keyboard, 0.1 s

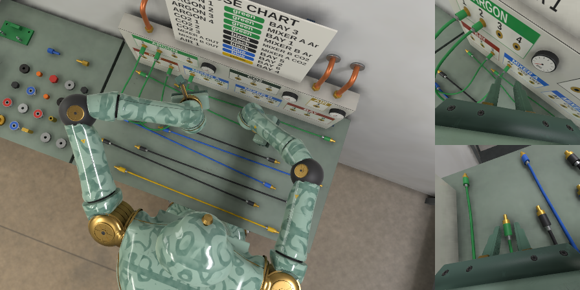R 237 1236 211, 58 77 -28, -44 0 -90, 28. L -87 1043 352, -7 77 64, 99 0 11, 28. Base. Camera 2072, 0 99 16, 100 0 0

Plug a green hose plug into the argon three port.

R> x28
